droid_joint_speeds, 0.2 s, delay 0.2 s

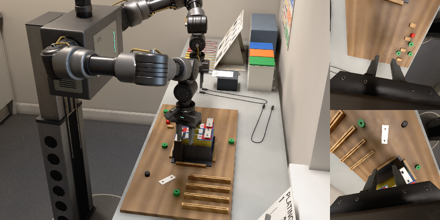R joints 100 19 -112 106 -69 4 104, 491 -139 157, 0 0 -100, -95 30 0, 39. L joints 108 42 -117 124 -70 2 -95, 439 284 185, 0 0 -100, -99 -11 0, 33. Torso joints 767. Base. Camera 798 -1446 1009, -25 84 -48, 96 28 -1

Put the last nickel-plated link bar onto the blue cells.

[-0.29, 0.29, -0.14, 0.10, 0.14, -0.38, 0.21, 0.64, 0.00, 0.00, 0.00, -0.01, 0.00, 0.00, -0.01, 0.70, 0.000, 0.000, 0.000, 0.00]
